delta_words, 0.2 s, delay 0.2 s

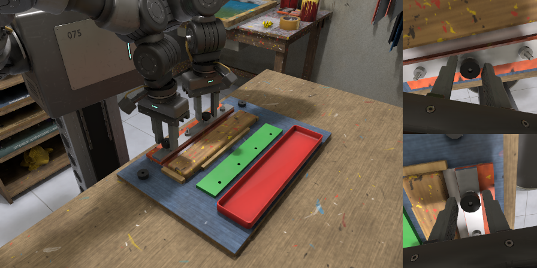R -90 443 579, 0 100 0, -82 0 57, 34. L 5 443 696, 0 100 0, -90 0 -43, 34. Camera 507, -1 59 81, 100 2 0

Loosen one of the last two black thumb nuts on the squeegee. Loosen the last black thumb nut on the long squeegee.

R right 0 cw 45 close 34 L near 1 cw 45 close 34
